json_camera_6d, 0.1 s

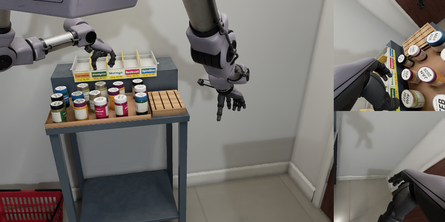R 236 6 1206, 2 89 45, 59 -38 72, 96, tips 15 -12 123, 26 105 124, 5 106 125, -16 106 122, -40 102 103. L -274 -195 1283, -18 69 70, -81 30 -50, 55, tips 15 -12 124, 24 -83 126, 5 -82 126, -11 -40 66, -27 -38 60. Base. Camera 1365, -2 -89 -45
{"right": {"position": [0.236, 0.006, 1.206], "rotation": [-0.809, -0.253, 0.530, 0.587, -0.376, 0.717], "gripper": 0.096, "thumb": [0.015, -0.012, 0.123], "index": [0.026, 0.105, 0.124], "middle": [0.005, 0.106, 0.125], "ring": [-0.016, 0.106, 0.122], "little": [-0.040, 0.102, 0.103]}, "left": {"position": [-0.274, -0.195, 1.283], "rotation": [0.559, 0.657, -0.506, -0.810, 0.303, -0.501], "gripper": 0.055, "thumb": [0.015, -0.012, 0.124], "index": [0.024, -0.083, 0.126], "middle": [0.005, -0.082, 0.126], "ring": [-0.011, -0.040, 0.066], "little": [-0.027, -0.038, 0.060]}, "base": [0.000, 0.000, 0.000]}

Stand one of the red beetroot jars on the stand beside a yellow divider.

{"right": {"position": [0.236, 0.007, 1.206], "rotation": [-0.809, -0.253, 0.530, 0.587, -0.376, 0.717], "gripper": 0.096, "thumb": [0.015, -0.012, 0.123], "index": [0.026, 0.105, 0.124], "middle": [0.005, 0.106, 0.125], "ring": [-0.016, 0.106, 0.122], "little": [-0.040, 0.102, 0.103]}, "left": {"position": [-0.253, -0.164, 1.264], "rotation": [0.672, 0.620, -0.403, -0.699, 0.352, -0.623], "gripper": 0.056, "thumb": [0.015, -0.012, 0.124], "index": [0.024, -0.083, 0.126], "middle": [0.005, -0.082, 0.126], "ring": [-0.011, -0.040, 0.066], "little": [-0.027, -0.038, 0.059]}, "base": [0.000, 0.000, 0.000]}
